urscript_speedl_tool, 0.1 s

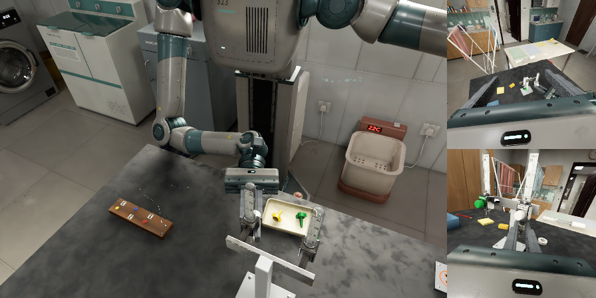R 17 560 325, -8 6 -99, -100 0 8, 17. L 332 124 404, -71 43 -56, -66 -13 74, 128. Camera 1505, -5 68 73, 100 7 0

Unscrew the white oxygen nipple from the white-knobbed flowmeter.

speedl(in_tool([0.000, 0.000, 0.000, 0.00, 0.00, 0.00]), a=5) # right
rq_move(166) # right
speedl(in_tool([0.000, -0.004, 0.002, 0.00, 0.00, 0.00]), a=5) # left
rq_move(0) # left
